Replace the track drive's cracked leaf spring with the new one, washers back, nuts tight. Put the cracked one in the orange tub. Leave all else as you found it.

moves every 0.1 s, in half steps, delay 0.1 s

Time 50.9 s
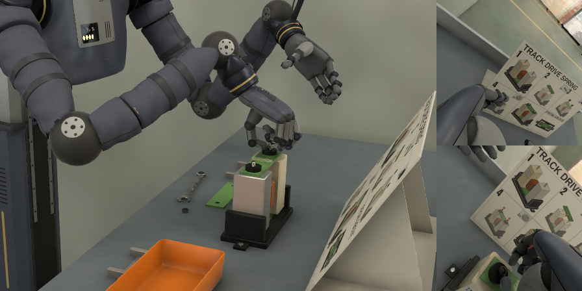C518 R527608569501600499598499480009t518530607i518564608m506543574r490540566l479539559e439594537 L548578598478533408410456506096t515512623i521394624m504394625r487393622l472396602e497613679

R492498535
R505498540
R512500538
R524500522i501495498
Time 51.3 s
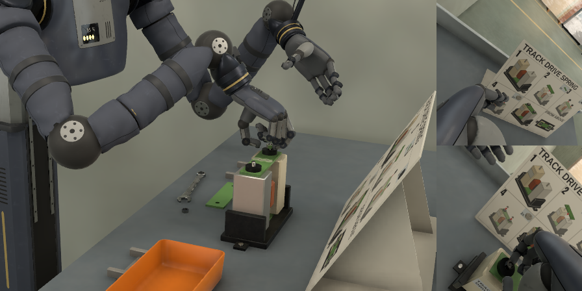C518 R525609573500600500598500480010t517531606i517567609m506543574r490540566l479539559e440596539 L548578597478533408410456506096t515512623i521394624m504394625r487393622l472396602e497613678

R533498501i500498499
R523500480
R505502466e492490482
R494500462
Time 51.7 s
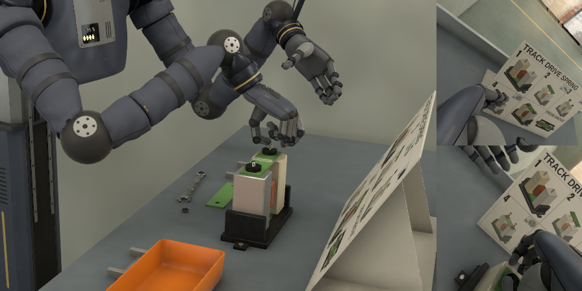C518 R530609575500600500598500481008t517531607i518563608m506543574r490540566l479539559e443594541 L549578598478533408410456506096t515512623i521394624m504394625r487393622l472396602e497613679

R487500458
R476500468t496503498
R471502492t497504497
R477502520t499501499
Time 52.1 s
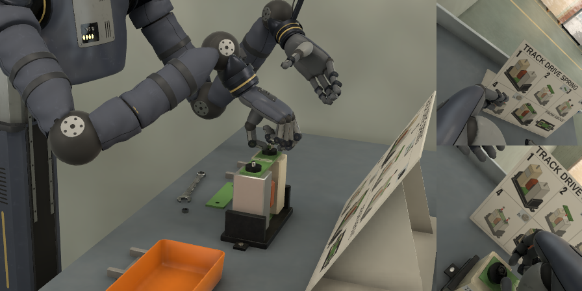C518 R527609568500600499598499480008t518530607i518563608m506543574r490540566l479539559e439594537 L548578598478533408410456506096t515512623i521394624m504394625r487393622l472396602e496613679

R492498535
R505498540t501499501
R512500538
R521500523
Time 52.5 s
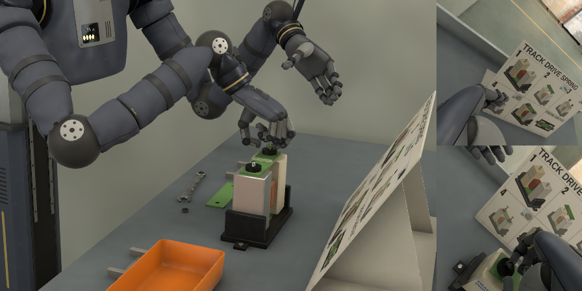C518 R525609573500600500598499480009t517531606i517567609m506543574r490540566l479539559e440595539 L548578597478533408410456506096t515512623i521394624m504394625r487393622l472396602e496613679

R531498501
R523500480
R507500467
R496500462
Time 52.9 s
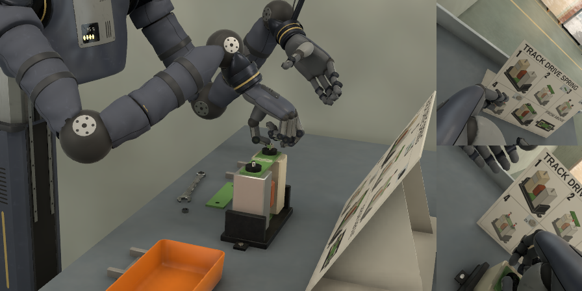C518 R530609575500600500598500480008t518530606i518563608m506543574r490540566l479539559e443594541 L548578598478533408410456506096t515512623i521394624m504394625r487393622l472396602e496613679

R486500460t497502499
R476500470
R472502490t495503498
R478502518t499501499
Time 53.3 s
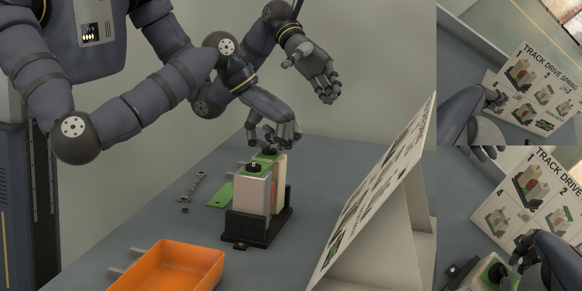C518 R527608569501600499598499480008t518530607i518563608m506543574r490540566l479539559e439594537 L548578598478533408410456506096t515512623i521394624m504394625r487393622l472396602e496613679

R492498535
R505498540t501500500
R512500538
R522502521
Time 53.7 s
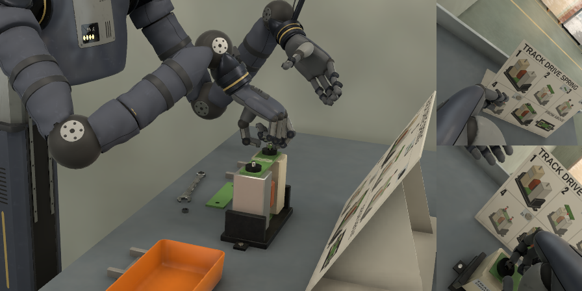C518 R525609573500600500598500480009t517531606i517567609m506543574r490540566l479539559e440596539 L548578597478533408410456506096t515512623i521394624m504394625r487393622l472396602e496613679

R531498501
R523498480
R507500467
R494500462
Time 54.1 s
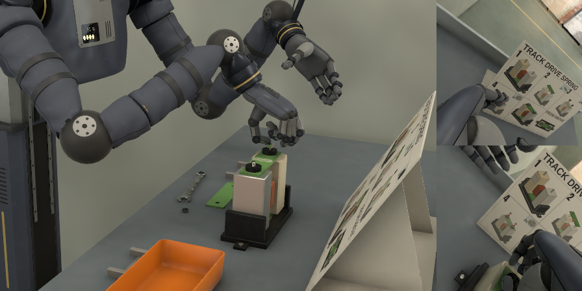C518 R530609575500600500598500480008t518531606i518563608m506543574r490540566l479539559e443594541 L549578598478533408410456506096t515512623i521394624m504394625r487393622l472396602e496613679

R487502458e479496473
R478502469
R472502490t495502498
R478502518
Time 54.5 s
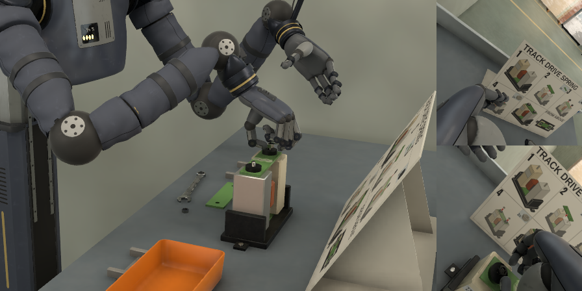C518 R527608569500600499598499480008t519530607i518563608m506543574r490540566l479539559e439594537 L548578598478533408410456506096t515512623i521394624m504394625r487393622l472396602e497613679

R491498533t499500500
R498498526t501500501
R499500512
hold
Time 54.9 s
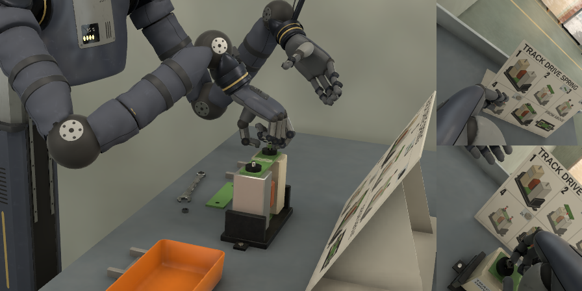C518 R524609572501600500598499480010t517530606i517567609m506543574r490540566l479539559e439595538 L549578597478533408410456506096t515512623i521394624m504394625r487393622l472396602e497613678

Ri501495499
R498500508
R504500519i501494498
R510502529i501493497
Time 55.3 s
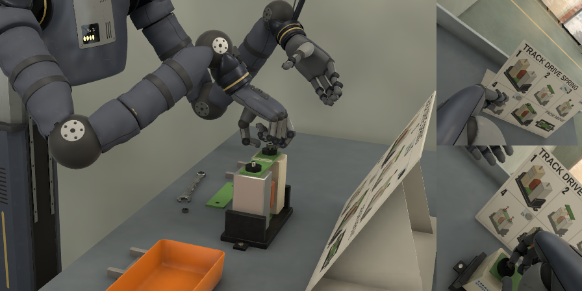C518 R525608573500600500598500480010t518530607i517567609m506543574r490540566l479539559e439595538 L549578597478533408410456506096t515512623i521394624m504394625r487393622l472396602e497613678

R522500521
R531498501
R523500479i500502501
R507500467
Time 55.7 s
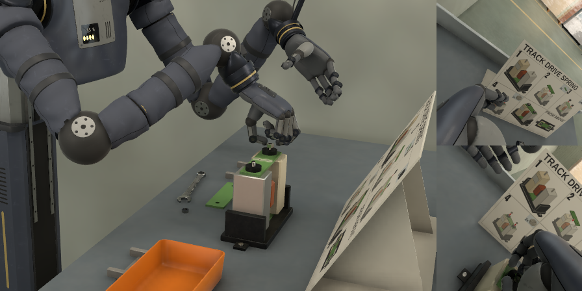C518 R529609576500600500598500480006t518530607i518561606m506543574r490540566l479539559e443594541 L548578598478533408410456506096t515512623i521394624m504394625r487393622l472396602e497613679

R494498462
R486500460t497502499
R476502470i499501500
R472502490t495503497
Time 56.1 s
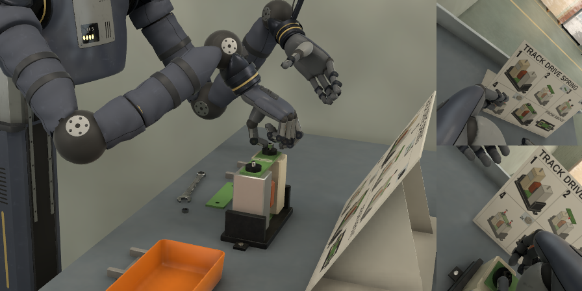C518 R528608571500600499598500481010t521528608i518563607m506543574r490540566l479539559e441594538 L548577598478533408410456506096t515512623i521394624m504394625r487393622l472396602e497613679

R478502518t499501499
R492498535
R503498540
R512500538
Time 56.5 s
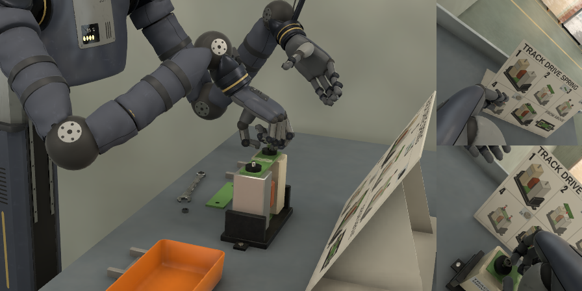C518 R524609572501600500598499480009t517531606i517566608m506543574r490540566l479539559e439596538 L548578597478533408410456506096t515512623i521394624m504394625r487393622l472396602e497613678

R524500522i501495498
R533498501i500498499
R523500480i500499500
R507500467
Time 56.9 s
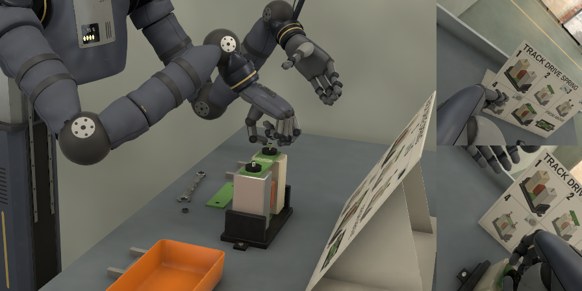C518 R529608576500600500598500480008t517531606i518563607m506543574r490540566l479539559e443595541 L548578598478533408410456506096t515512623i521394624m504394625r487393622l472396602e497613679

R494500462
R488500461
R488502481e487498485
R492500510t495503498
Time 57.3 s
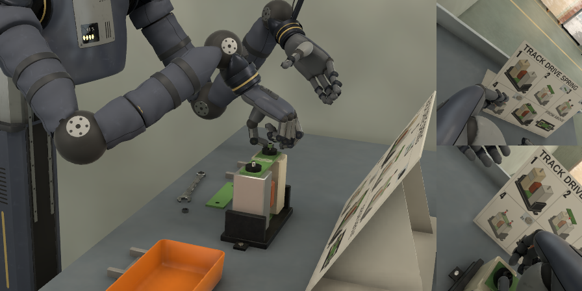C518 R528608571500600499598500481010t521528608i518563608m506543574r490540566l479539559e441594539 L548577598478533408410456506096t515512623i521394624m504394625r487393622l472396602e497613679

R495500521
Rt500500501
Rt501500500
hold
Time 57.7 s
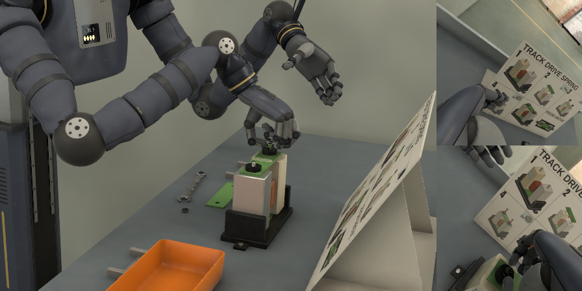C518 R527608572500600500598500480008t516530606i518563608m506543574r490540566l479539559e441594539 L549578598478533408410456506096t515512623i521394624m504394625r487393622l472396602e497613678

Rt501504500i501496500
Rt500505500i500495500
Rt500501500i500495500
R500500500t500499499i500495500
